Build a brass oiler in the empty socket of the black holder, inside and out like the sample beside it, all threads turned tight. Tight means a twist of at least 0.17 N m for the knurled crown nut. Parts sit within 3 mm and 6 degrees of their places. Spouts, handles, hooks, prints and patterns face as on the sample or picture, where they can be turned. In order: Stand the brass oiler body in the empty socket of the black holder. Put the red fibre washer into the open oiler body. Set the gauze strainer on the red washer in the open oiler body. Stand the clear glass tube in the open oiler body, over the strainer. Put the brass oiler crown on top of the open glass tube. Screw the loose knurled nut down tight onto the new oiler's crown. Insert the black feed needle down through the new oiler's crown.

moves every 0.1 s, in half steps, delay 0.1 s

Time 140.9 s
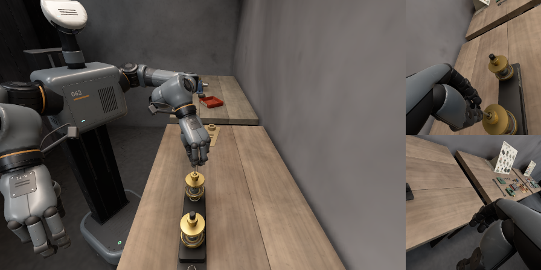C532 R430590305500600500553500415063t517507624i527586625m506586625r487540567e327535328 L496596360504600500445502584007t517466623i524443625m506442625r486457556e485564471

L500536500
L500522502
L500508500
hold
hold
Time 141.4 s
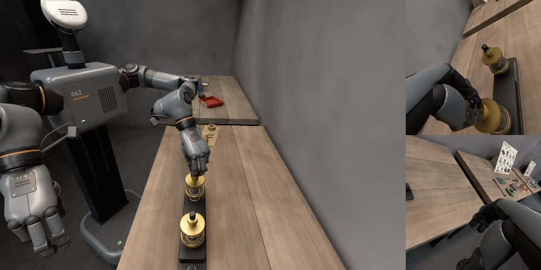C532 R430590305500600500553500415063t517507624i527586625m506586625r487540567e327535328 L496602360505600500445503584008t516466624i524443625m506442625r486457556e485567471

Lt501495499i500503499m500502499
Lt500501500i500501500m500501500
L500502500500498500500i500499500m500499500
Lt500501500i500498500m500498500
L500502500500498500500t500501500i500497500m500497500
Lt500502500i500497500m500497500
L500496500t500509500i501490500m500492500r500501504
